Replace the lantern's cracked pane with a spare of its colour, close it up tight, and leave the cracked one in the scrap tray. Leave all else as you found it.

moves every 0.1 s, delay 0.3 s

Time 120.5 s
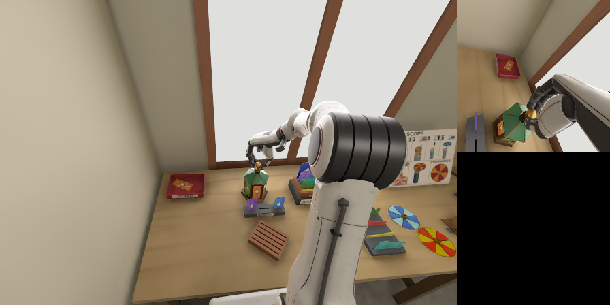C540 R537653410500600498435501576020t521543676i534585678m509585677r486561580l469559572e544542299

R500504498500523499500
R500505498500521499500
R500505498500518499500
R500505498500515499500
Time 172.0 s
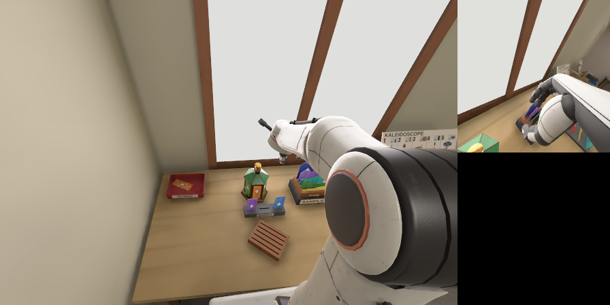C540 R568636404500595530584484552060t521526676i533608678m508607678r486558594l470556584e538534271

hold
R500499500
hold
hold
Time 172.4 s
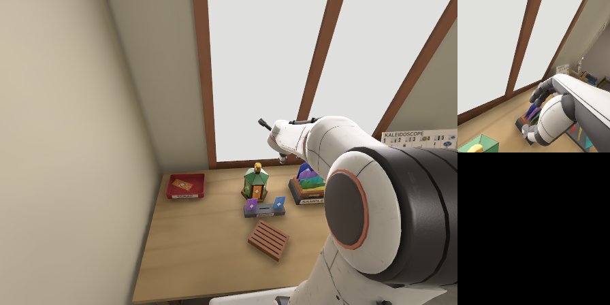C540 R568636404500595530584484551060t521526676i533608678m508607678r486558594l470556584e538534272

hold
hold
hold
hold
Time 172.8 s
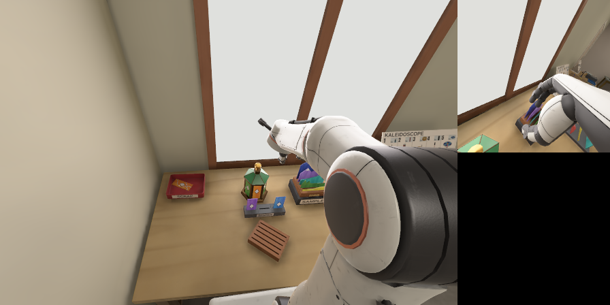C540 R568636404500595530584484551060t521526676i533608678m508607678r486557594l470556584e538534272

hold
hold
hold
hold
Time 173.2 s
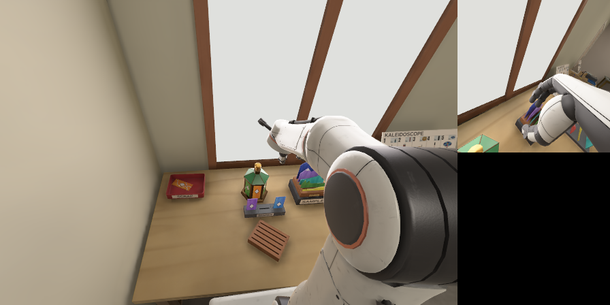C540 R568636404500595530584484551060t521526676i533608678m508607678r486558594l470556584e538534272

done
